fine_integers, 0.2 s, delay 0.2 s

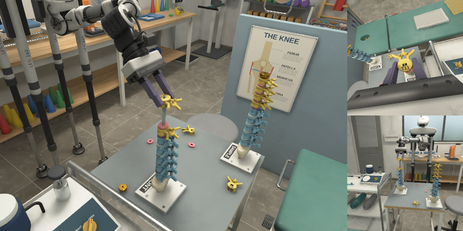R 970 -228 1095, 69 -1 -73, -2 -100 -1, 37. Base. Camera 1281 -673 1407, -44 70 -56, 83 56 5
96978,-22751,109483,-29185,260,-11623,3695,0,0,0

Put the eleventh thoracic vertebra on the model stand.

96994,-22768,103979,-29217,256,-11580,3077,11,3,-1
